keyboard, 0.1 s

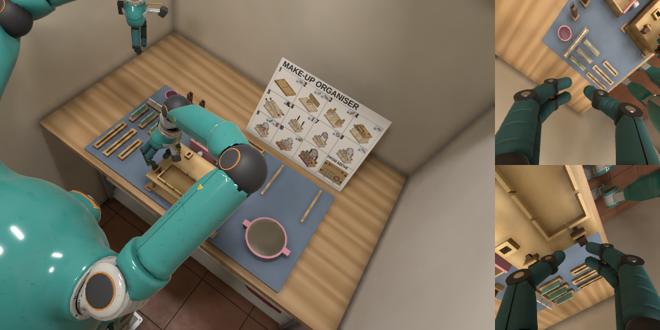R -114 880 553, -24 97 1, -83 -20 -52, 27, tips 0 -26 146, 12 19 147, -12 18 146. L -195 694 810, -1 100 0, 8 0 -100, 16, tips 0 17 145, 12 -16 146, -12 -16 146. Base. Camera 1020, 15 84 53, 98 -17 0

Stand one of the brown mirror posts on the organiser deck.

R> d7 r3 w16 k2 q7 l3 x16 thumb 0 -2 0 middle 0 1 0
